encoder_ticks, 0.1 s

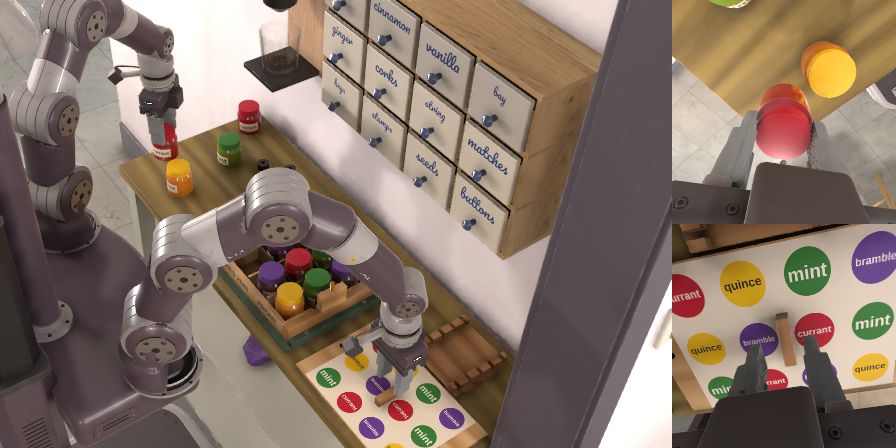R joints 31 19 25 97 1 39 -32, 392 -387 59, 1 0 -100, 0 -100 0, 36. L joints 30 4 27 103 0 45 -82, 358 358 119, 0 1 -100, -79 -61 -1, 47. Torso joints 550. Base. Camera -298 -1073 1357, 45 56 -70, 81 -59 4
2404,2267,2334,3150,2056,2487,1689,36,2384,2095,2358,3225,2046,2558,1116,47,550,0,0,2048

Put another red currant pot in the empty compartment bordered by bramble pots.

2404,2267,2335,3149,2057,2487,1688,36,2367,2019,2334,3272,2050,2616,1135,37,550,0,0,2048
